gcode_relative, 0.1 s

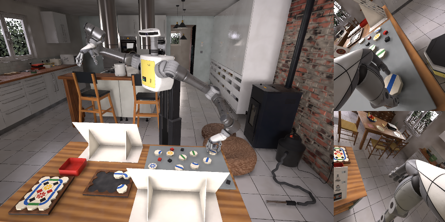R 549 -119 1444, 0 0 -100, 100 0 0, 104, tips 9 -10 133, 25 112 135, 7 113 135, -11 113 131. L -20 630 878, 1 -1 -100, -86 52 -2, 36, tips 13 -14 134, 16 -87 136, 7 -47 80, -11 -44 71. Base. Camera 893 1291 1609, -56 -74 -37, -80 60 1

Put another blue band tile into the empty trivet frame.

T2 G91 G1 X0.0 Y0.0 Z0.0 A0.0 B0.0 C0.0 S31.9
T2 M100 (thumb) 0.6 -2.4 0.0
T2 M100 (index) 0.0 3.6 0.0
